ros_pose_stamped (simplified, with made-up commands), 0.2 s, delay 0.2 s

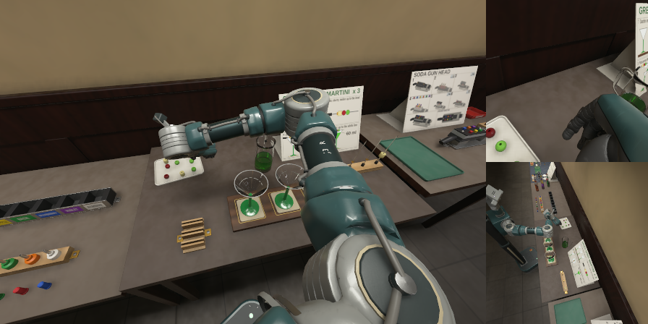R 589 -210 969, 41 7 -91, 16 -99 0, 18, tips 15 24 124, 15 70 125, 7 43 75, -10 41 66, -21 39 60. Base. Head -38 46. Camera 118 -53 1411, 55 -43 -72, -61 -79 0
pose: {position: {x: 0.5888, y: -0.2100, z: 0.9694}, orientation: {x: -0.973, y: -0.079, z: -0.214, w: 0.019}}
gripper: {position: 0.0181}
thumb: {thumb_x: 0.0153, thumb_y: 0.0235, thumb_z: 0.1241}
index: {index_x: 0.0154, index_y: 0.0698, index_z: 0.1252}
middle: {middle_x: 0.0067, middle_y: 0.0435, middle_z: 0.0745}
ring: {ring_x: -0.0096, ring_y: 0.0406, ring_z: 0.0663}
little: {little_x: -0.0215, little_y: 0.0393, little_z: 0.0595}
base: {forward: 0.0000, left: 0.0000, turn_left: 0.000}
head: {pan: -0.659, tilt: 0.799}

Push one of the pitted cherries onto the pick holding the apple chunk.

pose: {position: {x: 0.6409, y: -0.1298, z: 0.9283}, orientation: {x: -0.971, y: -0.107, z: -0.214, w: 0.026}}
gripper: {position: 0.0182}
thumb: {thumb_x: 0.0158, thumb_y: 0.0238, thumb_z: 0.1240}
index: {index_x: 0.0153, index_y: 0.0695, index_z: 0.1252}
middle: {middle_x: 0.0066, middle_y: 0.0439, middle_z: 0.0743}
ring: {ring_x: -0.0096, ring_y: 0.0406, ring_z: 0.0664}
little: {little_x: -0.0213, little_y: 0.0395, little_z: 0.0590}
base: {forward: 0.0000, left: 0.0002, turn_left: 0.000}
head: {pan: -0.656, tilt: 0.799}
